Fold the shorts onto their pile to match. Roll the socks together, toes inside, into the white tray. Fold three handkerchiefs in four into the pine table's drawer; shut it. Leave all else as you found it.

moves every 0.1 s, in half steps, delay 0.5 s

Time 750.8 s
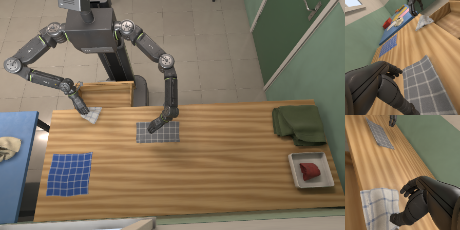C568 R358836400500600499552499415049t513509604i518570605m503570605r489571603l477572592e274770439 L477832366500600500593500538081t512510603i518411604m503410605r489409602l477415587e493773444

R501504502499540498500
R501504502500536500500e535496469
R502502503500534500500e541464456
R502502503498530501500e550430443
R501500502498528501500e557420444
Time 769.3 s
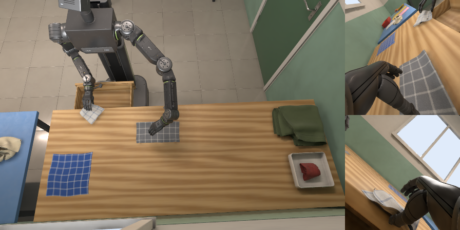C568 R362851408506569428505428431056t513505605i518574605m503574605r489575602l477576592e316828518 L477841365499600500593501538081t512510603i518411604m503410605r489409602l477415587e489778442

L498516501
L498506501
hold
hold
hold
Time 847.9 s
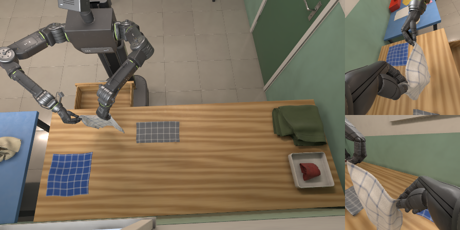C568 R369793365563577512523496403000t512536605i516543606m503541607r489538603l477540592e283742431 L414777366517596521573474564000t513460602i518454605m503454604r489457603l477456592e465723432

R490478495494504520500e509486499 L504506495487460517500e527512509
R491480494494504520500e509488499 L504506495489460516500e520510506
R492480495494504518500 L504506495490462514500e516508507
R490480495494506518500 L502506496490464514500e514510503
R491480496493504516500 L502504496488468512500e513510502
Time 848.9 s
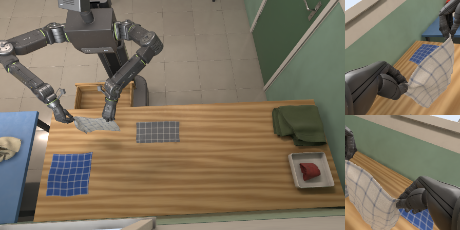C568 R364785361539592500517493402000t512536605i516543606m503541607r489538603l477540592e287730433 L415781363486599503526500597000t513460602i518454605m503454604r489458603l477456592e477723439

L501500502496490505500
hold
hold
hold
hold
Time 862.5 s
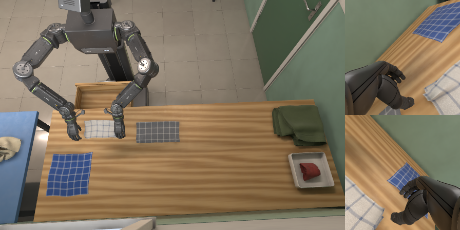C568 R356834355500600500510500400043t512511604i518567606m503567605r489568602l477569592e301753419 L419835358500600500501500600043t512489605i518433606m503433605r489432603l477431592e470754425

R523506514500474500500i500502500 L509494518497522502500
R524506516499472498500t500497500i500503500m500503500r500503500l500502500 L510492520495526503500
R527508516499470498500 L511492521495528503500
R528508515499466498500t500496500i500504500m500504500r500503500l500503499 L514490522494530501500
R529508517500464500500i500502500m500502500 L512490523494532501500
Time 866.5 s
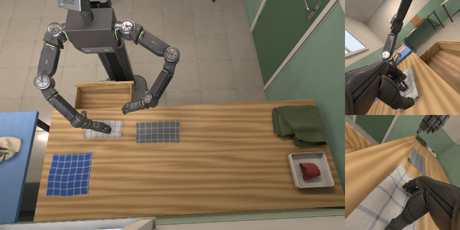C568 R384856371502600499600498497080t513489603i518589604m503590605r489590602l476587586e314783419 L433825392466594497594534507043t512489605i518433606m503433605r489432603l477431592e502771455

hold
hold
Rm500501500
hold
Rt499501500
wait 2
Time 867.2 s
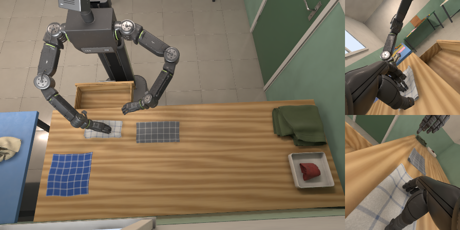C568 R384856371502600499600498497080t513489603i518589604m504590605r489590602l476587586e314783419 L433825392466594497594534507043t512489605i518433606m503433605r489432603l477431592e502771455

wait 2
Rt499501500m500500501
hold
R497502502500502500500t499502500
R493502504500508500500t500502500
R489502505500514500500t500503500
R486502504500518500500
R483502503500522500500t501503501m499498500
R482502504500524500500t502501501
R482502504500526500500t502501501m499497500
R480502505500528500500t503500500
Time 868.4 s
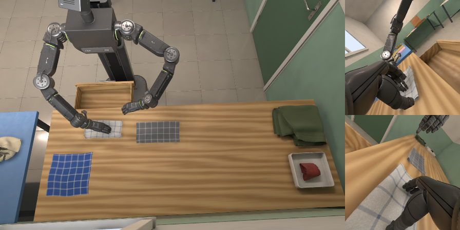C568 R384856371502600499600498494080t512491603i518589604m504591605r489590602l476587586e313783419 L433825392466594497594534507043t512489605i518433606m503433605r489432603l477431592e502771455

R480504505502530499500t503500500e485474498
R478504506502530499500t503499500
R478502506502530499500t503500500
R476502507500528500500t503500500
R476504507500528500500t503500500
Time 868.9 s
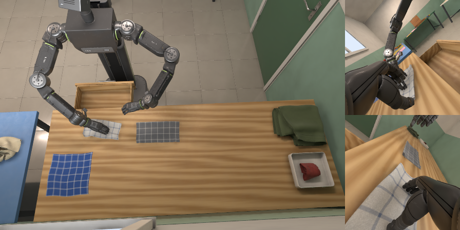C568 R381856371502600499597498476080t511494604i518589604m503590605r489590602l476587586e307779419 L433825392466594497594534507043t512489605i518433606m503433605r489432603l477431592e502771455

R476504507500528500500e495472496
R475504509502528499500t502499500e484490505 Le500494496
R475504509502528499500m500498501e472512512
R471504511500528500500e463526520
R471504511499528498500
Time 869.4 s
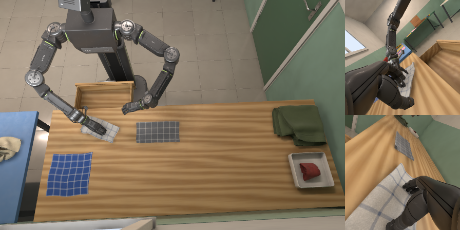C568 R377856371501600499590498456080t514494603i518589604m503590605r489590602l476587586e305771418 L433825392466594497594534507043t512489605i518433606m503433605r489432603l477431592e502771455

R469504510499528498500t500499500m500497501
R469504510500528500500t499500500
R467504511500528500500
R467504511500528500500
R465504512500530500500m500497500
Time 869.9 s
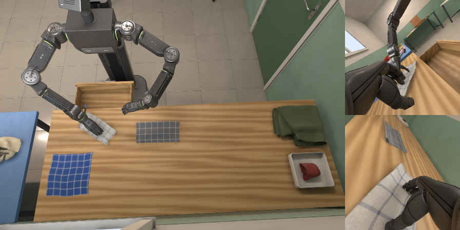C568 R372856372501600499581498441080t515494603i518589604m503591605r489590602l476587586e301771419 L433825392466594497594534507043t512489605i518433606m503433605r489432603l477431592e502770455

R465504512500530500500t499499500
R466504514500528500500
R466502514500528500500
R466504514500528500500t499500500
R467504515498528501500
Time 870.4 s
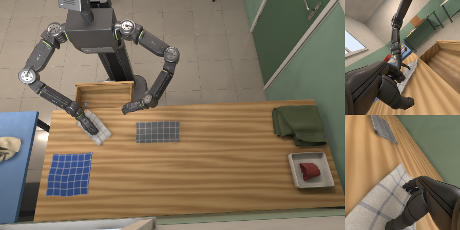C568 R366856374501600498567498426080t514494603i518589604m504590606r489590602l476587586e293777425 L433825392466594497594534507043t512489605i518433606m503433605r489432603l477431592e502770455

R467504515500528500500t499500500m499499500
R467504518500528500500
R465504519499530498500m499500500
R463504520499532498500
R463504523500532500500
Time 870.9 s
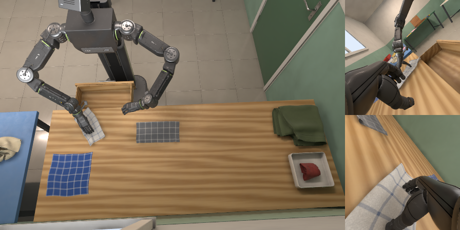C568 R360856376501600498551498414080t514494604i518589604m504589605r489590602l476587586e287781430 L433825392466594497594534507043t512489605i518433606m503433605r489432603l477431592e502770455

R463504523498532501500
R464504525498530501500m500500501e484502517
R465504524498528501500e484502517
R467504523500526500500m500501500
R470504521500526500500
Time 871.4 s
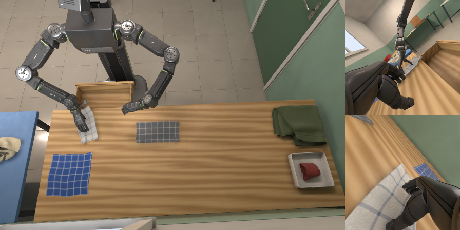C568 R353856380501600498531498405080t513494604i518589604m503589605r489590602l476587586e283783435 L433825392466594497594534507043t512489605i518433606m503433605r489432603l477431592e502770455

R472504520500522500500
R477504516498518501500m501499500
R484504512498512501500
hold
Rm500499500
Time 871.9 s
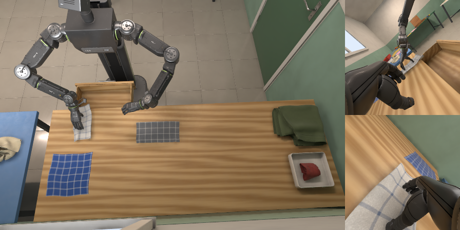C568 R346856384500600498511498401080t513494604i518589604m503590605r489590602l476587586e280784438 L433825392466594497594534507043t512489605i518433606m503433605r489432603l477431592e501770455

Rt498500500
hold
Rm499500500
hold
hold
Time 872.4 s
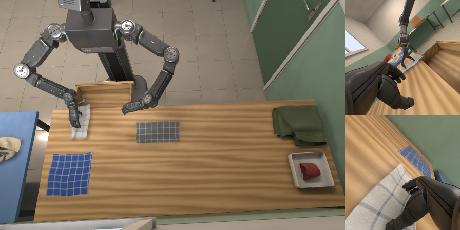C568 R343856386500600498501498400080t514494604i518589604m504590605r489590602l476587586e278785441 L433825392466594497594534507043t512489605i518433606m503433605r489432603l477431592e501770455

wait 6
Rm500499501
hold
hold
hold
hold
R497504502m500499500
hold
hold
hold
hold
Rm499499500
hold
hold
hold
hold
Rt499500500
hold
Rm501500500
hold
hold
hold
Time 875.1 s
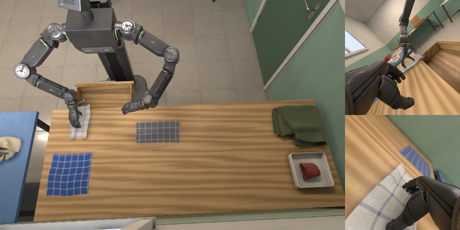C568 R343856386499600498501498400080t513494604i518589604m503589605r489590602l476587586e278785441 L433825392466594497594534507043t512489605i518433606m503433605r489432603l477431592e501770455

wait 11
Rm499500500
hold
hold
hold
hold
hold
hold
Rm501500500
hold
hold
hold
hold
hold
hold
Rm500499500
hold
R498502504
R498496504
R498488504497498499500
R498480501497496499500
R499472503494494499500t500500501i499498501m500498500r500498500l500499500
R500468512490490499500t500498500m500499500
R499466524485486498500t500500501i500496501m500497500r500496500l500498501
R497464542480484498500
R496464559479482496500t500503500i500498500m500497500l500497502
R495468569480484498500t500504501i500503499m500499500r500497500
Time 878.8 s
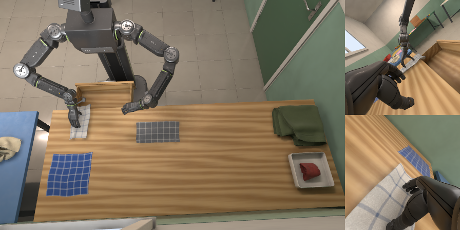C568 R342855386500600497501497400080t512494604i518589604m504589605r489590602l476587586e277785441 L433825392466594497594534507043t512489605i518433606m503433605r489432603l477431592e501770455

R497478575480484498500t500508502i500502500m500499501r500496500l500497502
R497490572476488496500t500502500i500501499m500496500l501500500e473500547
R497502572472492493500t500502499i500500499m500495500r500497500l500498501e477508547
R496510573470494493500i500499499
R497514575470494493500t500499500m499500500r500498500l500497501
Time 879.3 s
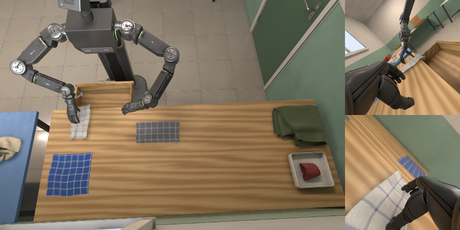C568 R342847391501599487511486402077t512494604i518582607m504586605r490586602l476585587e272782447 L433825392466594497594534507043t512489605i518433606m503433605r489432603l477431592e502770455

R497516575471494495500t500507501i500496501m500497500r500498500
R497518575474494495500t500502500i500496500m500497500r500497500l500498501
R498518569476494496500t500504500i500498500m500499500
R497518563480496494500t500497499m500498500r500498500
R497516551482496494500t500499500m500499500
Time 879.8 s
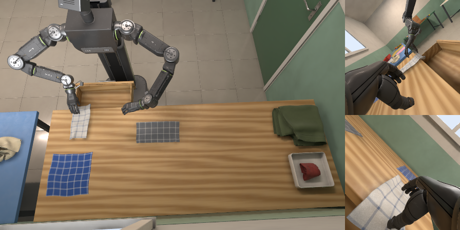C568 R341845407507594467518466408070t512499604i518582605m504581605r490581602l476581589e265784460 L433825392466594497594534507043t512489605i518433606m503433605r489432603l477431592e501770455

R497514542486498497500t500504500i500498500m500497500r500499500
R500508526492498498500t500501500l500499500
Rt500503500m500499500
Rt500509500i500495500m500497500
Rt500499500i500499500m500501500l500499500
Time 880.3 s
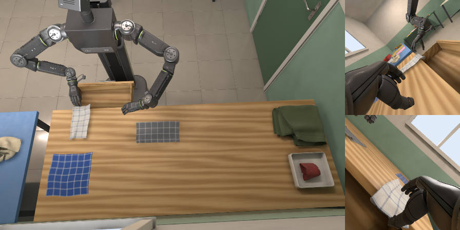C568 R341848420511587452521451415064t513502605i518579606m503579605r490578602l477579590e264787466 L433825392466594497594534507043t512489605i518433606m503433605r489432603l477431592e501770455

Rm500501500l501499501
Rt500495500i500501500m500500499r500498500l501498501
R501506497497502499500t500496500i500502500m500501500r500501500l501500500
R501516490493504500500i500502500m500501500l500502499
R500528481489508497500i500503500l499503499
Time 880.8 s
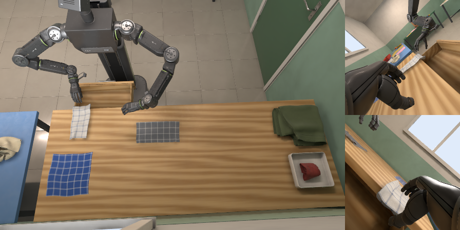C568 R341850425513584447521445419058t513505605i518576606m503576605r490577602l477578590e264789469 L433825392466594497594534507043t512489605i518433606m503433605r489432603l477431592e501770455

R501536476486510497500t500498500m500502500r500502500e525544499
R501538471483512496500i500502500m500502500r500502500l500502499e528550507
R501536471483512496500t500498500i500502500m500502500r500502500l500502499e528550511
R500530469483512499500t500497500i500503500m500504500r500503500l500503499e527548514
R499524468483514499500i500502500m500502500r500502500e527546514
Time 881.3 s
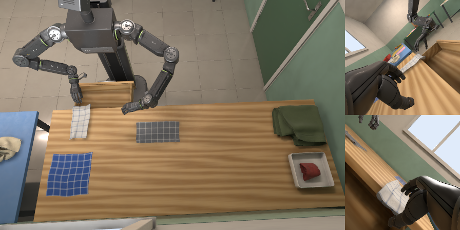C568 R341851424513583445519444420063t512501605i518577606m503577605r490578602l477577591e265792468 L433825392466594497594534507043t512489605i518433606m503433605r489432603l477431592e501770455

R500518465486512499500t500497500i500503500m500503500r500503500l500502499e526540512
R501510467487510498500m500502500e521532508
R501504467e516522507
R501498467494504499500l500502499e511516507
R499496468e507510507
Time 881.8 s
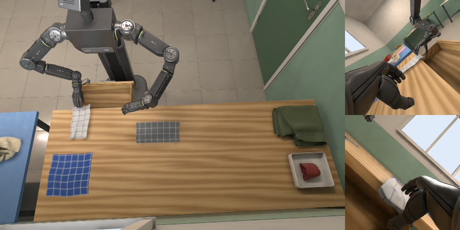C568 R341858418510576436512435425068t512499605i518580606m503580605r490580602l477581589e270800469 L433825392466594497594534507043t512489605i518433606m503433605r489432603l477431592e501770455

R499492472t500499500m500499500l500501500e504506507
R500488481r500498500e500502504
R500484493503500501500t500505501i500498500m500498500r500496500l500498501
R499478498t500501500m500497500r500498500
R499474503503500501500t500503500i500496500m500496500r500497500
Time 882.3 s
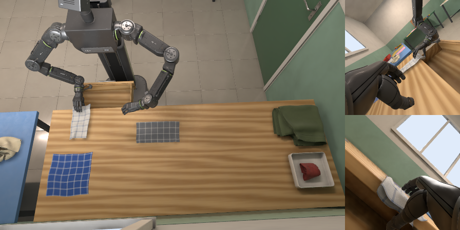C568 R341861410507571430507429430074t512496605i518583606m503583605r490583602l477581589e274806471 L433825392466594497594534507043t512489605i518433606m503433605r489432603l477431592e501770455

R500474504503500501500i500496500m500496500r500497500l500498501
R500476504503500501500t500502499i500496500m500496500r500496500l500498501
R500480504504500500500t500502499i500496499m500496500r500496500l500497501
R499482506504500500500t500503500i500496500m500496500r500496500l500497501
R499486506t500504500i500496500m500496500r500496500l500496501
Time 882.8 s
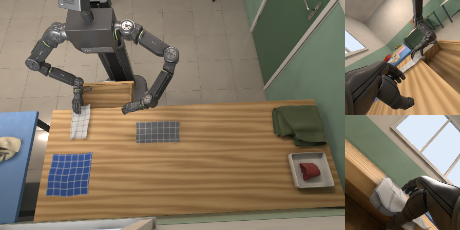C568 R341858406506571430506430429071t512498605i518581606m503581605r490580602l477580590e274806472 L433825392466594497594534507043t512489605i518433606m503433605r489432603l477431592e501770455

R499488506503500501500t500505500i500497500
hold
Rt500501500i501500500r500499500
Rt500504500i500497500m500497500r500494500l500494500
Rt500502500i500499500m500499500r499500500l500501500
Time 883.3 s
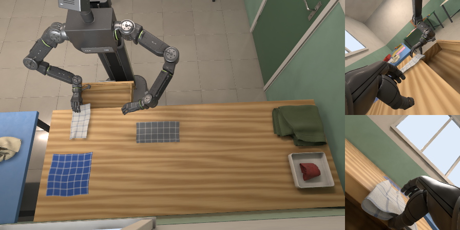C568 R341854407506573432507432427062t512500604i518575605m503575605r490575602l477577591e272804473 L433825392466594497594534507043t512489605i518433606m503433605r489432603l477431592e501770455

Rt500505500i500497500m500499500r500495500l500496500
Rt501500500i500501500m500501500r500503500l500504500
Rt500502500i500499500m500499500r501500500l500499500
Rt500504500i500497500m500498500r500496500l500495500
Rt500502500i500497500m500497500r500497500l500498500
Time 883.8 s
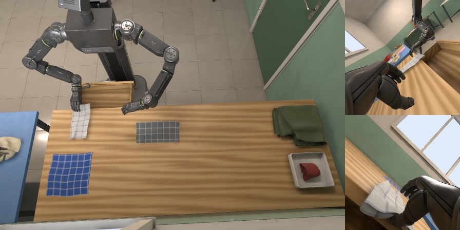C568 R341852407506574433507433426053t512506605i518571605m503571605r490570602l477571592e271803473 L433825392466594497594534507043t512489605i518433606m503433605r489432603l477431592e501770455

Rt500503500m500499500r500495500l500496499
R498498501t500508499i500496500m500497500r500496500l500497499
Rt500500499i500499500m500499500r500498500l500498500
Rt500505500i500497500m500498500r500496500l500497500
Rt500499500i500499500m500498500r500501500l500501500
Rt500504500i500498500m500499500r500497500l500497500
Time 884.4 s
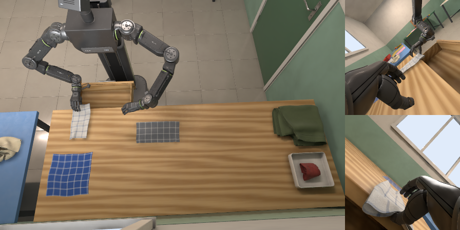C568 R341852407506574433507433426045t513510605i518568605m503569605r490567602l477569592e271803473 L433825392466594497594534507043t512489605i518433606m503433605r489432603l477431592e501770455

Rt500509499i500495499m500497499r500497500l500497500
Rt500500501i500499500m500499500r500498500l500498500
Rt500505500i500497500m500498500r500497500l500497500
Rt500499501m500498501r499500500l500499500
R499500503i500501500m499500500r500499500
